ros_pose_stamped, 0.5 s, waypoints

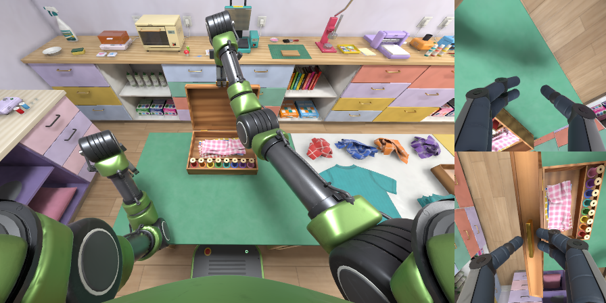R 781 24 1125, 0 0 -100, -100 0 0, 21, tips 0 -20 145, 12 18 146, -12 19 146. L 414 403 962, 0 0 -100, 67 74 0, 33, tips 0 26 145, 12 -25 146, -12 -24 146. Base. Head 0 55. Camera 107 2 1532, 57 0 -82, 0 -100 0
right_pose: {position: {x: 0.7810, y: 0.0245, z: 1.1253}, orientation: {x: 0.708, y: -0.706, z: 0.000, w: 0.001}}
right_gripper: {position: 0.0212}
right_thumb: {thumb_x: 0.0000, thumb_y: -0.0201, thumb_z: 0.1453}
right_index: {index_x: 0.0115, index_y: 0.0178, index_z: 0.1464}
right_middle: {middle_x: -0.0115, middle_y: 0.0186, middle_z: 0.1461}
left_pose: {position: {x: 0.4143, y: 0.4029, z: 0.9617}, orientation: {x: 0.359, y: 0.933, z: 0.000, w: 0.000}}
left_gripper: {position: 0.0330}
left_thumb: {thumb_x: 0.0000, thumb_y: 0.0256, thumb_z: 0.1452}
left_index: {index_x: 0.0115, index_y: -0.0247, index_z: 0.1464}
left_middle: {middle_x: -0.0115, middle_y: -0.0242, middle_z: 0.1465}
base: {forward: 0.0000, left: 0.0000, turn_left: 0.000}
head: {pan: -0.002, tilt: 0.961}

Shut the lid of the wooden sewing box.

right_pose: {position: {x: 0.7810, y: 0.0245, z: 1.1249}, orientation: {x: 0.708, y: -0.706, z: 0.000, w: 0.001}}
right_gripper: {position: 0.0038}
right_thumb: {thumb_x: 0.0000, thumb_y: -0.0105, thumb_z: 0.1457}
right_index: {index_x: 0.0115, index_y: 0.0089, index_z: 0.1467}
right_middle: {middle_x: -0.0115, middle_y: 0.0103, middle_z: 0.1467}
left_gripper: {position: 0.0335}
left_thumb: {thumb_x: 0.0000, thumb_y: 0.0257, thumb_z: 0.1452}
left_index: {index_x: 0.0115, index_y: -0.0250, index_z: 0.1463}
left_middle: {middle_x: -0.0115, middle_y: -0.0244, middle_z: 0.1464}
base: {forward: 0.0002, left: 0.0001, turn_left: 0.000}
head: {pan: -0.002, tilt: 0.960}
